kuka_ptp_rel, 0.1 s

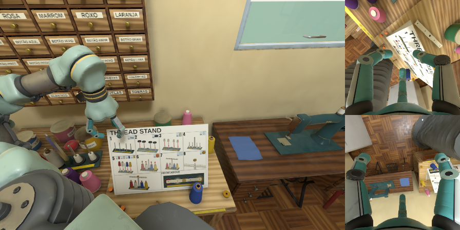R joints 155 56 -114 102 -110 149 76, 336 -337 1405, 0 0 -100, 0 100 0, 142, tips 0 -82 147, 71 41 147, -71 41 147. L joints 99 94 -77 138 -127 134 32, 260 426 1164, 3 5 -100, 80 60 5, 51, tips 0 34 146, 29 -17 146, -29 -17 146. Torso joints 490. Base. Camera 94 49 1535, 63 43 -65, 57 -82 0

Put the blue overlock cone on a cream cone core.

L: PTP_REL {A1 -0.47, A2 -5.04, A3 0.99, A4 0.53, A5 1.57, A6 0.14, A7 5.31}
L: GRIP(51.2)
